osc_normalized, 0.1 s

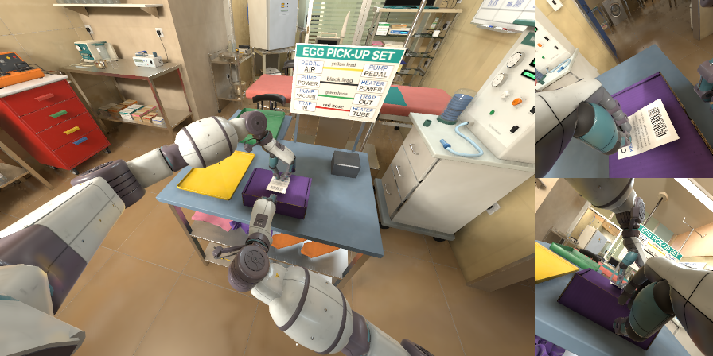R 568 132 84, 65 -1 -76, 76 0 65, 26, tips 21 35 153, 30 81 155, 6 81 154. L 748 126 100, -1 2 -100, -17 99 2, 0, tips 22 -49 153, 30 -67 154, 6 -69 154. Base. Head 16 44. Camera 188 22 636, 69 20 -69, 28 -96 0

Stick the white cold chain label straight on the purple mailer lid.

[0.027, -0.007, -0.060, 0.000, 0.000, 0.000, 0.56, 0.000, 0.000, 0.000, 0.000, 0.000, 0.000, 0.000, 0.000, 0.000, 0.000, 0.000, 0.000, 0.000, 0.000, 0.000, 0.95, 0.000, 0.000, 0.000, 0.000, 0.000, 0.000, 0.000, 0.000, 0.000, 0.000, 0.000, 0.000, 0.000, 0.000]
